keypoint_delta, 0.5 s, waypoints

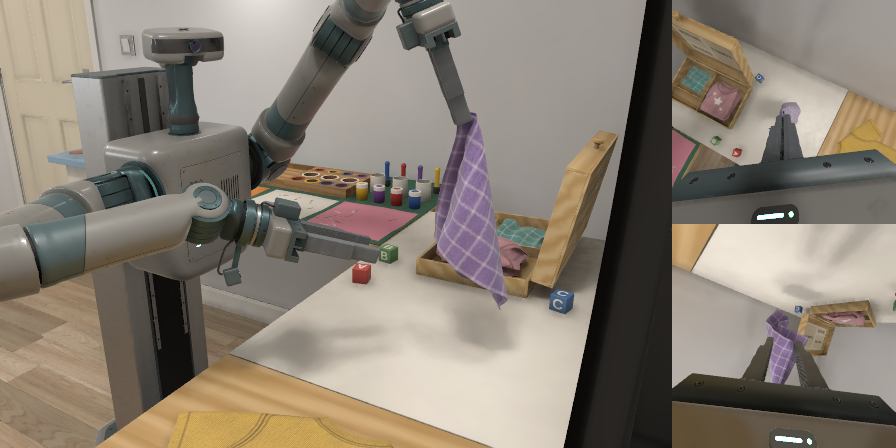R 43 345 857, 92 31 23, -24 0 97, 40. L 189 145 899, 38 93 2, 7 0 -100, 2. Base. Camera 549, 0 33 94, 100 1 0

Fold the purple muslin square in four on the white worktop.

R500500500 L500500500500500505500500496
